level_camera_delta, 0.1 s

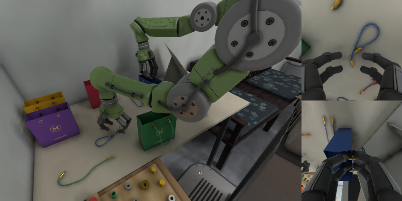R -7 367 725, 20 95 -24, 77 0 64, 0, tips 19 -5 146, 18 6 146, -18 7 146, -18 -6 147. L -165 483 446, 0 100 0, -97 0 24, 43, tips 18 29 131, 18 -29 130, -18 -29 130, -18 29 130. Base. Camera 509, -1 59 81, 100 2 0

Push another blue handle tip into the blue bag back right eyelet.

R500501500500500500500t500518490i500473483m500482491r500518491 L500501500496499501499t500498500i500501500m500501500r500499500 B500500500
